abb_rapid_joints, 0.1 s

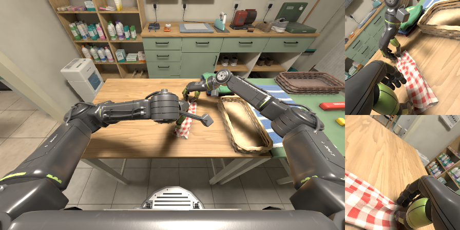R joints 71 33 -71 69 107 -54 -47, 596 -93 23, 7 21 -97, 34 91 22, 13, tips 15 32 125, 21 60 125, 4 60 125, -13 60 122, -28 61 109. L joints 71 16 -71 125 41 -102 71, 390 -38 90, 5 -2 -100, -93 35 -5, 38, tips 15 -20 125, 21 -73 126, 4 -73 125, -13 -73 122, -28 -76 109. Torso joints 314. Base. Head 0 50. Camera 100 -1 478, 64 0 -77, 0 -100 0
T_ROB_R: MoveAbsJ [70.6,33.4,-70.6,69.4,106.7,-53.9,-47.4], vmax, fine, tool0;
T_ROB_R: g_MoveTo 12.9;
T_ROB_R: Set_thumb [14.9,32.4,124.7];
T_ROB_R: Set_index [20.9,60.2,124.8];
T_ROB_R: Set_middle [4.4,60.4,125.2];
T_ROB_R: Set_ring [-12.7,60.2,121.6];
T_ROB_R: Set_little [-27.6,61.3,109.0];
T_ROB_L: MoveAbsJ [70.9,15.8,-71.2,124.9,40.7,-102.3,71.4], vmax, fine, tool0;
T_ROB_L: g_MoveTo 38.1;
T_ROB_L: Set_thumb [15.2,-20.3,124.5];
T_ROB_L: Set_index [21.0,-73.2,125.5];
T_ROB_L: Set_middle [3.7,-73.5,125.3];
T_ROB_L: Set_ring [-12.7,-73.4,121.8];
T_ROB_L: Set_little [-27.5,-75.8,109.3];
Set_torso [314.2];
Set_base [0.0,0.0,0.0];
Set_head [-0.1,50.0];

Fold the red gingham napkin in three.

T_ROB_R: MoveAbsJ [73.5,32.4,-74.0,68.8,105.6,-54.6,-44.6], vmax, fine, tool0;
T_ROB_R: g_MoveTo 17.6;
T_ROB_R: Set_thumb [14.9,29.7,124.9];
T_ROB_R: Set_index [21.0,62.6,125.7];
T_ROB_R: Set_middle [4.2,63.5,125.3];
T_ROB_R: Set_ring [-12.7,63.8,121.6];
T_ROB_R: Set_little [-27.5,65.5,109.0];
T_ROB_L: g_MoveTo 38.3;
T_ROB_L: Set_thumb [15.5,-20.0,124.5];
T_ROB_L: Set_index [20.9,-72.8,125.5];
T_ROB_L: Set_ring [-12.7,-73.5,121.8];
T_ROB_L: Set_little [-27.5,-76.2,109.3];
Set_base [0.1,0.0,0.0];
